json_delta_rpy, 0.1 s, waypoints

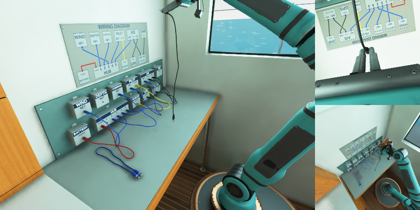R 502 -54 589, 92 5 -38, -5 100 0, 10. Camera 107 696 531, 47 -76 -44, -86 -51 -4

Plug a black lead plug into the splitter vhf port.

{"arm": {"position": {"x": 5.2, "y": -114.4, "z": -21.7}, "rotation": {"roll": -0.3, "pitch": 0.1, "yaw": -0.5}, "grip": 0.00}}
